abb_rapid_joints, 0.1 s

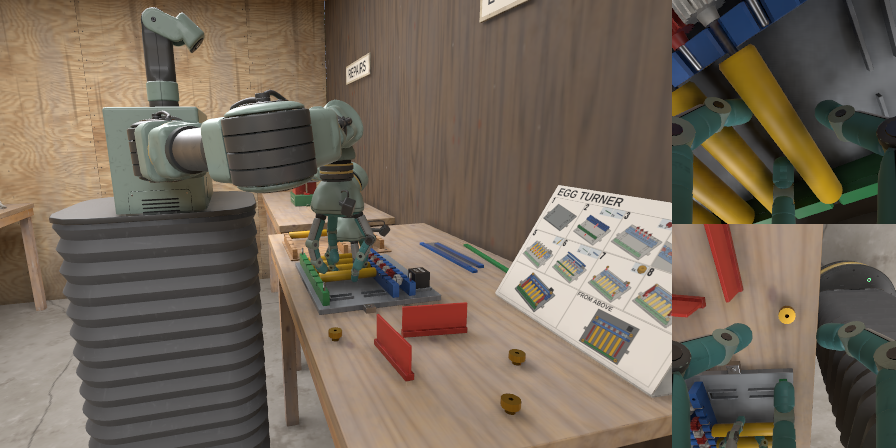R joints 92 68 -86 136 -123 115 62, 338 -299 162, 0 0 -100, -85 53 0, 55, tips 0 -36 147, 31 18 147, -31 18 146. L joints 80 11 -94 100 -134 104 -34, 436 -15 40, 0 1 -100, 1 -100 -1, 54, tips 0 35 147, 31 -18 147, -30 -18 146. Torso joints 410. Base. Camera 171 -1009 387, 22 95 -21, 97 -23 -2
T_ROB_R: MoveAbsJ [92.3,68.0,-85.7,135.9,-123.1,115.2,61.7], vmax, fine, tool0;
T_ROB_R: g_MoveTo 55.2;
T_ROB_R: Set_thumb [0.0,-35.6,146.8];
T_ROB_R: Set_index [31.0,18.2,146.6];
T_ROB_R: Set_middle [-30.6,17.8,146.4];
T_ROB_L: MoveAbsJ [79.9,11.5,-93.9,99.5,-133.9,104.3,-33.6], vmax, fine, tool0;
T_ROB_L: g_MoveTo 54.2;
T_ROB_L: Set_thumb [0.0,34.8,146.6];
T_ROB_L: Set_index [30.8,-17.6,146.8];
T_ROB_L: Set_middle [-30.0,-18.0,146.4];
Set_torso [410.1];
Set_base [0.0,0.0,0.0];

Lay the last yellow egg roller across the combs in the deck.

T_ROB_R: Set_index [30.8,17.8,146.6];
T_ROB_R: Set_middle [-30.4,17.8,146.4];
T_ROB_L: MoveAbsJ [81.4,11.7,-93.3,100.3,-132.8,105.4,-33.8], vmax, fine, tool0;
T_ROB_L: g_MoveTo 53.8;
T_ROB_L: Set_thumb [0.0,34.6,146.6];
T_ROB_L: Set_index [29.8,-17.6,146.8];
T_ROB_L: Set_middle [-30.0,-17.0,146.4];
Set_base [0.0,0.2,0.0];
